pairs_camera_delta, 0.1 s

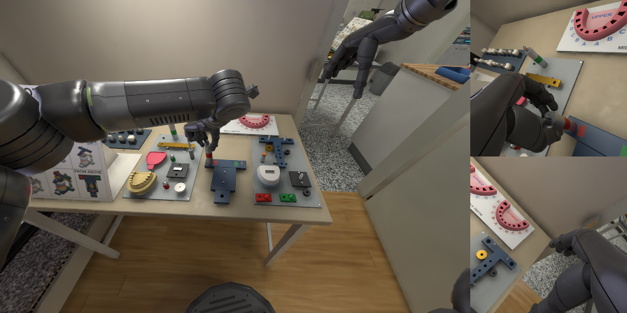R 259 -181 385, -4 69 72, -20 -71 67, 96, tips 15 -12 123, 21 106 124, 4 106 125, -13 107 122, -28 104 102. L -85 -37 489, -3 69 72, 74 50 -45, 21, tips 17 -28 124, 24 -64 125, 6 -64 125, -10 -42 57, -22 -42 52. Base. Camera 1251, 4 -69 -72

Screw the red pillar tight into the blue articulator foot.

R: position x=+1 y=+1 z=+0 rotation rx=+0.1 ry=+0.0 rz=+0.0 | L: position x=+1 y=-1 z=-1 rotation rx=+1.0 ry=-21.5 rz=-21.6 grip=-10 thumb thumb_x=-2 thumb_y=-5 thumb_z=+0 index index_x=+0 index_y=+5 index_z=+0 middle middle_x=+0 middle_y=+5 middle_z=+0 ring ring_x=+0 ring_y=+2 ring_z=+9 little little_x=+1 little_y=+3 little_z=+8 | base forward=+0 left=+0 turn_left=+0.0
